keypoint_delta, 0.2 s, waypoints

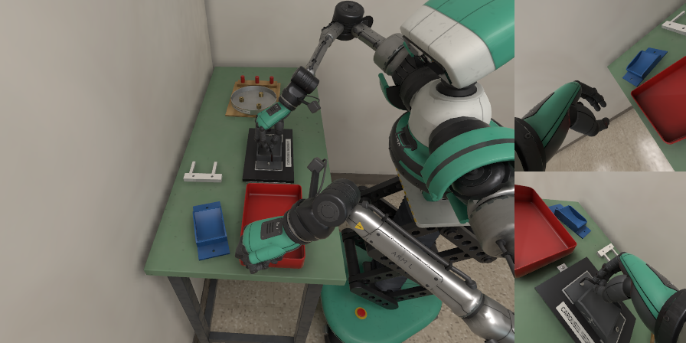R 24 603 714, -4 100 -5, -94 -6 -33, 0, tips 15 39 124, 24 54 126, 6 53 125, -10 43 56, -22 41 51. L 4 527 291, 0 100 -1, 100 0 -8, 21, tips 15 -29 124, 24 -65 125, 6 -64 125, -10 -40 66, -22 -39 60. Base. Camera 695, -1 71 71, 100 2 0

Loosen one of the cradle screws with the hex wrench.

R513500496499500497497500514t501516494i498492497m500492496r500500500l500500500 L500500499496500501505500501t500500500i500501500m500500500r500500500l500500500 B500500500
